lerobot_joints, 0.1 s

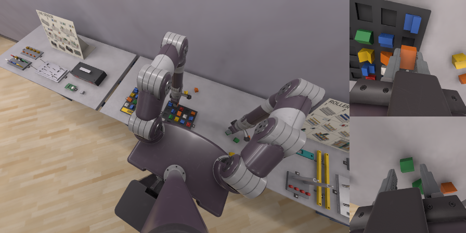R joints 9 59 13 113 -1 -6 -61, 369 -236 61, 1 0 -100, 80 -59 1, 48. L joints 5 46 30 105 -1 -1 90, 370 213 80, 1 0 -100, 100 7 1, 29. Torso joints 888. Base. Camera -7 26 888, 32 17 -93, 47 -88 0
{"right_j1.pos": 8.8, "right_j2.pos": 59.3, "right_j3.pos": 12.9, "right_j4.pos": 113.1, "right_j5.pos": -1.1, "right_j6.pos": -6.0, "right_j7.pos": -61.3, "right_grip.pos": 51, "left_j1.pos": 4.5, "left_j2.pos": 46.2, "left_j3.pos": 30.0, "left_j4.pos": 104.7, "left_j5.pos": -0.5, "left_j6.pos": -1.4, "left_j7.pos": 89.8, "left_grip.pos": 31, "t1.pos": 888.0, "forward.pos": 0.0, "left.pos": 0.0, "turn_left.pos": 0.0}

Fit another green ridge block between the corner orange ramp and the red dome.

{"right_j1.pos": 9.1, "right_j2.pos": 60.4, "right_j3.pos": 13.2, "right_j4.pos": 112.3, "right_j5.pos": -1.1, "right_j6.pos": -6.6, "right_j7.pos": -61.7, "right_grip.pos": 51, "left_j1.pos": 4.7, "left_j2.pos": 47.6, "left_j3.pos": 30.3, "left_j4.pos": 103.7, "left_j5.pos": -0.6, "left_j6.pos": -2.0, "left_j7.pos": 89.7, "left_grip.pos": 18, "t1.pos": 887.9, "forward.pos": -0.1, "left.pos": -0.1, "turn_left.pos": 0.0}
